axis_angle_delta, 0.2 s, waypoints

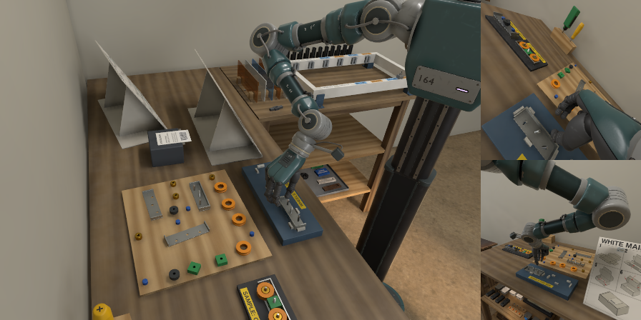R 327 -228 87, -1 0 -100, 97 -23 -1, 27, tips 15 26 124, 23 68 125, 6 68 126, -10 41 65, -22 40 59. Base. Camera 968 119 754, -63 -49 -60, -64 77 4

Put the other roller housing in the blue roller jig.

position: 1.3 -2.7 0.7; rotation: 0.00 0.00 1.00 21.0; thumb: 0.0 0.0 0.0; index: 0.0 0.0 0.0; middle: 0.0 0.0 0.0; ring: 0.0 -0.1 0.0; little: 0.0 -0.1 0.0
